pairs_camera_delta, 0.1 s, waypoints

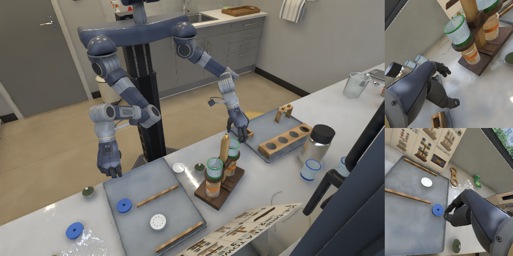R -278 174 808, 1 76 64, 24 62 -74, 0, tips 15 40 124, 17 51 125, 6 44 72, -10 40 63, -21 39 57. L 202 37 1010, 1 77 64, -52 -55 66, 72, tips 15 -3 124, 24 -90 126, 7 -90 125, -10 -40 66, -21 -39 60. Base. Camera 800, -1 -77 -64

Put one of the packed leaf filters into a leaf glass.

R: position x=-50 y=+17 z=+14 rotation rx=+0.2 ry=+0.2 rz=+0.2 grip=+14 thumb thumb_x=+0 thumb_y=-15 thumb_z=+0 index index_x=-2 index_y=+19 index_z=+1 middle middle_x=+0 middle_y=+0 middle_z=+3 ring ring_x=+0 ring_y=+0 ring_z=+2 little little_x=+0 little_y=+0 little_z=+2 | L: position x=+1 y=+1 z=+1 rotation rx=+0.1 ry=+0.3 rz=-0.4 grip=+1 thumb thumb_x=+0 thumb_y=+1 thumb_z=+0 index index_x=+0 index_y=+0 index_z=+0 middle middle_x=+0 middle_y=+0 middle_z=+0 little little_x=+0 little_y=+0 little_z=+0 | base forward=+0 left=+0 turn_left=+0.0
